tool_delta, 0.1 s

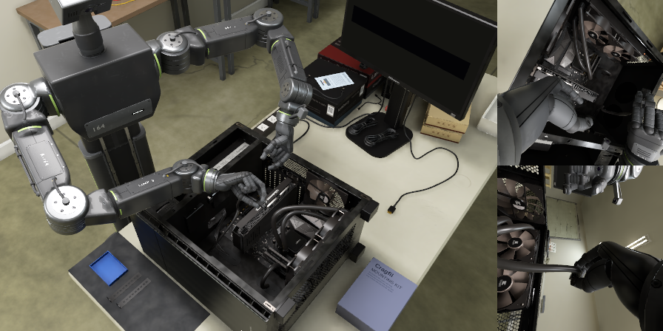R 7 849 669, 65 35 -67, 74 -50 45, 6, tips 12 28 105, 21 45 105, 5 48 104, -9 36 47, -18 36 43. L 32 854 812, -73 31 -61, -44 -90 6, 18, tips 13 -18 104, 13 -61 105, 6 -37 62, -9 -34 55, -18 -33 50. Base. Camera 1169, -2 73 68, 100 2 0

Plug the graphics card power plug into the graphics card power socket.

R504490502513514515494t502516494i497492496m500493497r500499500l500500500 L500500500t500500500i500500500m500500500r500500499l501500499 B500500500
